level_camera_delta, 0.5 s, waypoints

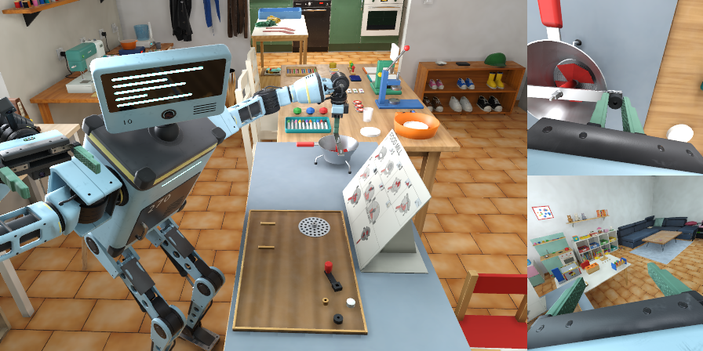R -352 330 563, 75 17 -64, -63 -9 -77, 110. L 300 701 1563, 0 100 0, 19 0 98, 23. Base. Camera 823, -1 51 86, 100 3 0

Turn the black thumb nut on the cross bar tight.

R500500500 L500499499500559500494 B500500500
